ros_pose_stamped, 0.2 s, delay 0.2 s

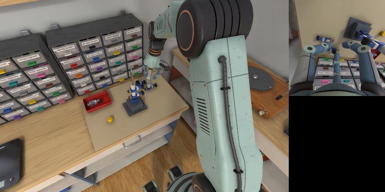R 512 -111 162, -1 12 -99, 25 96 11, 32, tips 0 -24 147, 21 12 146, -21 12 147. Base. Head -28 52. Camera 42 175 693, 55 -29 -78, -47 -88 0
pose: {position: {x: 0.5120, y: -0.1109, z: 0.1622}, orientation: {x: -0.125, y: -0.990, z: -0.057, w: 0.012}}
gripper: {position: 0.0323}
thumb: {thumb_x: 0.0000, thumb_y: -0.0237, thumb_z: 0.1468}
index: {index_x: 0.0211, index_y: 0.0124, index_z: 0.1462}
middle: {middle_x: -0.0208, middle_y: 0.0123, middle_z: 0.1468}
base: {forward: 0.0000, left: 0.0000, turn_left: 0.000}
head: {pan: -0.486, tilt: 0.901}

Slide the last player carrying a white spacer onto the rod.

pose: {position: {x: 0.5509, y: -0.1688, z: 0.1008}, orientation: {x: -0.125, y: -0.991, z: -0.056, w: 0.008}}
thumb: {thumb_x: 0.0000, thumb_y: -0.0244, thumb_z: 0.1460}
index: {index_x: 0.0216, index_y: 0.0127, index_z: 0.1466}
middle: {middle_x: -0.0216, middle_y: 0.0125, middle_z: 0.1462}
base: {forward: -0.0001, left: -0.0002, turn_left: 0.000}
